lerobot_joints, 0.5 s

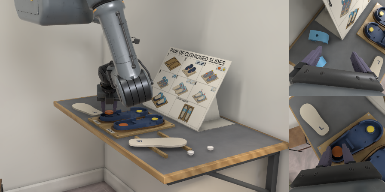R joints 10 21 -71 108 -17 -56 -152, 253 108 860, 24 50 -83, 90 -43 0, 35. L joints 38 61 -52 89 -60 -1 -141, 494 331 933, 20 -43 -88, -91 -42 0, 94. Torso joints 540. Base. Camera -494 -1353 1361, 51 82 -26, 85 -53 1
{"right_j1.pos": 9.6, "right_j2.pos": 21.3, "right_j3.pos": -71.0, "right_j4.pos": 108.2, "right_j5.pos": -16.6, "right_j6.pos": -55.6, "right_j7.pos": -151.6, "right_grip.pos": 37, "left_j1.pos": 38.1, "left_j2.pos": 60.9, "left_j3.pos": -52.4, "left_j4.pos": 88.7, "left_j5.pos": -60.5, "left_j6.pos": -0.8, "left_j7.pos": -141.5, "left_grip.pos": 100, "t1.pos": 540.4, "forward.pos": 0.0, "left.pos": 0.0, "turn_left.pos": 0.0}

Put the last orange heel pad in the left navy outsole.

{"right_j1.pos": 11.1, "right_j2.pos": 21.4, "right_j3.pos": -73.7, "right_j4.pos": 105.2, "right_j5.pos": -14.0, "right_j6.pos": -52.9, "right_j7.pos": -151.8, "right_grip.pos": 33, "left_j1.pos": 38.2, "left_j2.pos": 60.9, "left_j3.pos": -52.3, "left_j4.pos": 88.7, "left_j5.pos": -60.6, "left_j6.pos": -0.8, "left_j7.pos": -141.4, "left_grip.pos": 100, "t1.pos": 539.8, "forward.pos": 0.0, "left.pos": 0.1, "turn_left.pos": 0.0}
